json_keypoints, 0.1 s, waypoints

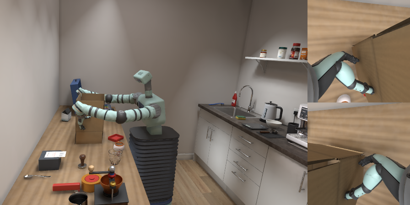R 579 -160 183, -57 74 -37, 47 -7 -88, 81, tips 9 -10 101, 17 85 105, 3 89 105. L 582 144 183, -64 -67 -37, -48 -4 88, 81, tips 14 8 102, 18 -85 105, 4 -90 105. Base. Camera 644 1804 733, -32 -92 -21, -95 31 9
{"right": {"points": [647.8, -247.8, 227.1, 555.7, -155.9, 227.4, 603.0, -163.3, 138.9], "thumb": [9.0, -10.2, 101.2], "index": [17.0, 84.9, 104.7], "middle": [3.4, 89.4, 105.1]}, "left": {"points": [658.5, 225.0, 228.2, 558.0, 142.5, 227.5, 606.0, 146.1, 139.1], "thumb": [13.7, 7.8, 102.4], "index": [17.7, -85.3, 105.5], "middle": [3.5, -89.7, 105.4]}, "base": [0.0, 0.0, 0.000]}

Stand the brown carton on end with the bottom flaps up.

{"right": {"points": [647.2, -242.8, 227.7, 558.0, -151.5, 222.3, 600.0, -157.4, 145.2], "thumb": [13.0, -6.2, 102.2], "index": [20.0, 73.6, 107.3], "middle": [3.4, 89.5, 105.1]}, "left": {"points": [657.1, 219.6, 226.4, 556.0, 137.8, 226.3, 603.7, 140.0, 138.6], "thumb": [16.7, 7.0, 102.4], "index": [22.7, -88.3, 104.5], "middle": [3.9, -88.9, 105.5]}, "base": [0.2, -0.1, 0.000]}
